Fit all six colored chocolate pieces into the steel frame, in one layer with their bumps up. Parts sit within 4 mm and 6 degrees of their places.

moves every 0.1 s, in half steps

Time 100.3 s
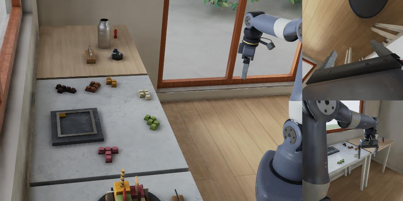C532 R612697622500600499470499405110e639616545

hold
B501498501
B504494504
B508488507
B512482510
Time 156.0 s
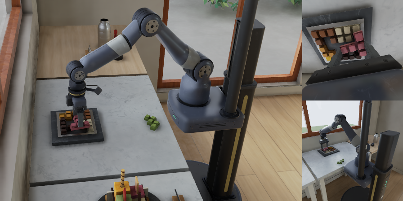C532 R438747586500600500534500406071e503645618

R492514510500522500500
R498518504500510500500
R500518502
R502514502
hold
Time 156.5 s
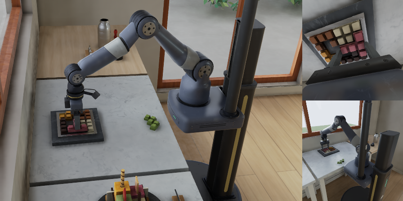C532 R436751587501600500524500403071e501648618

R502500502
hold
hold
hold
hold
hold
R502498500
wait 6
R500498502
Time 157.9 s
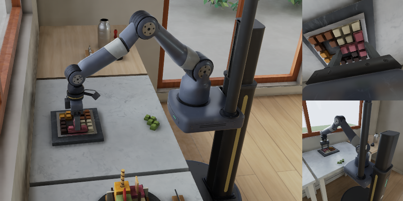C532 R437752587500600500524500403071e501648618

hold
R500502502
R500508502
R500510502
R502508502
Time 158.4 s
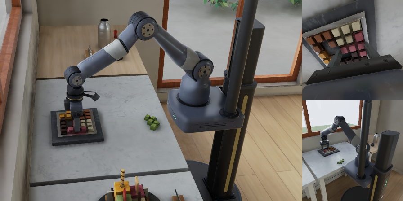C532 R436754587500600500524500403071e500649618

R504504502
R504502500
R502502500
hold
R502500502
hold
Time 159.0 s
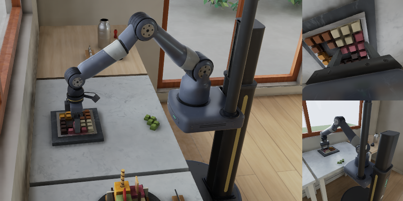C532 R436755587501600500524500403071e500649618

hold
R502500502500500502511
hold
hold
hold
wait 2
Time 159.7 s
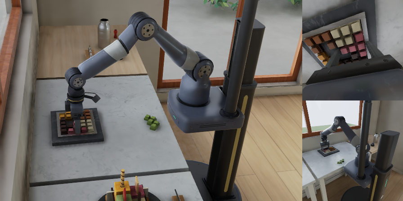C532 R436755587500600500524500403082e500649618

R500492502
R502486502
R502476502500502500500
R508470504
R528470509500506500500
